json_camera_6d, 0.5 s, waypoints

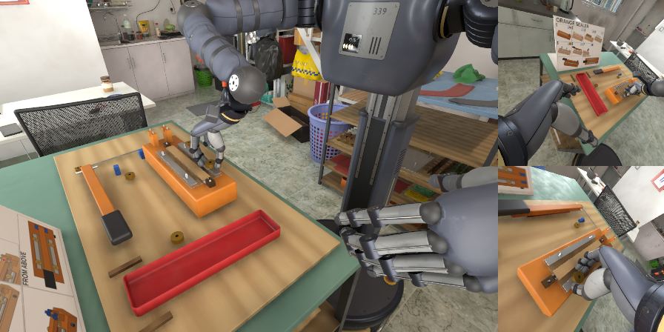R -97 -11 660, 3 85 53, -89 -22 40, 28, tips 15 25 125, 24 68 125, 6 69 126, -10 41 66, -21 39 60. L 153 38 278, -17 5 98, 92 -36 18, 96, tips 15 12 123, 21 -106 124, 4 -106 125, -13 -107 122, -28 -104 102. Base. Camera 441, -3 -84 -54
{"right": {"position": [-0.097, -0.011, 0.660], "rotation": [-0.459, 0.486, -0.744, -0.888, -0.223, 0.402], "gripper": 0.028, "thumb": [0.015, 0.025, 0.125], "index": [0.024, 0.068, 0.125], "middle": [0.006, 0.069, 0.126], "ring": [-0.010, 0.041, 0.066], "little": [-0.021, 0.039, 0.060]}, "left": {"position": [0.153, 0.038, 0.278], "rotation": [-0.365, -0.931, -0.017, 0.915, -0.362, 0.177], "gripper": 0.096, "thumb": [0.015, 0.012, 0.123], "index": [0.021, -0.106, 0.124], "middle": [0.004, -0.106, 0.125], "ring": [-0.013, -0.107, 0.122], "little": [-0.028, -0.104, 0.102]}, "base": [0.000, 0.000, 0.000]}

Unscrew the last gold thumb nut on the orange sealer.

{"right": {"position": [-0.096, -0.012, 0.659], "rotation": [-0.801, 0.343, -0.491, -0.598, -0.417, 0.685], "gripper": 0.028, "thumb": [0.015, 0.025, 0.125], "index": [0.024, 0.068, 0.125], "middle": [0.006, 0.068, 0.126], "ring": [-0.010, 0.041, 0.065], "little": [-0.021, 0.039, 0.060]}, "left": {"position": [0.153, 0.038, 0.278], "rotation": [-0.365, -0.931, -0.017, 0.915, -0.362, 0.177], "gripper": 0.096, "thumb": [0.015, 0.012, 0.123], "index": [0.021, -0.106, 0.124], "middle": [0.004, -0.106, 0.125], "ring": [-0.013, -0.107, 0.122], "little": [-0.028, -0.104, 0.102]}, "base": [0.000, 0.000, 0.000]}
